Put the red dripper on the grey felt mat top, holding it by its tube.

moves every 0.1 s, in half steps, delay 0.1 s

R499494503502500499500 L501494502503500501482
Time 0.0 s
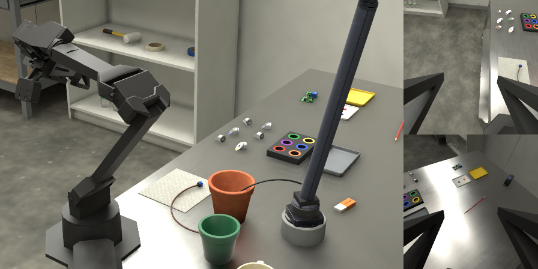C526 R664625626473569567586487549066 L430632580534574558588498452066

L517494504503504501500
L542496509502508499500
L581500515501516497500
R501492502503500501500 L616506520503522497500
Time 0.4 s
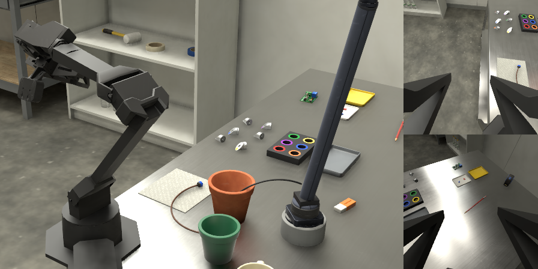C526 R664625626473570566586487549066 L435632582536574557586496450048

L640510521503530497500
L657510521502534495500
L668512515500538496500
L671516507500542494500
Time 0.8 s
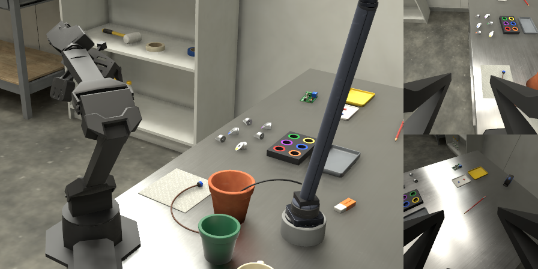C526 R664625626473569567586487549066 L459634586548572549576493436048

L670520494500546494500
L670526484497548493500
L668530463495548493500
L662534442493550494500
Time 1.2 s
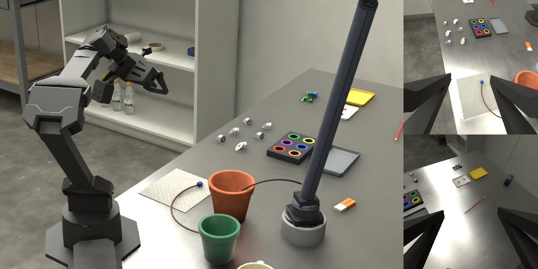C526 R664625626473569567586487549066 L489639583563571531554488417048

L651538420493552494500
L636542403491554495500
L621544389491552495500
L608542381490552496500
